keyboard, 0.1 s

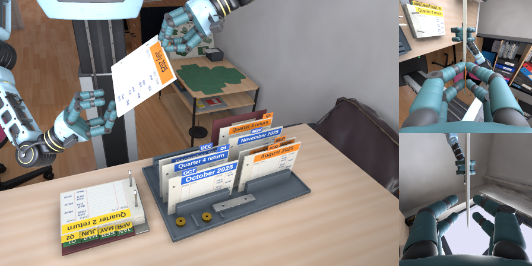R -198 360 587, 79 -58 18, -54 -81 -25, 25, tips 19 -21 131, 19 21 131, -19 21 131, -19 -21 131. L -65 238 687, -80 56 -19, -52 -82 -23, 0, tips 19 5 130, 19 -6 131, -19 -6 131, -19 6 130. Base. Camera 1438, 4 59 81, 100 -6 0

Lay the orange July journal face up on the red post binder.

R> d3 r5 w2 j1 x9
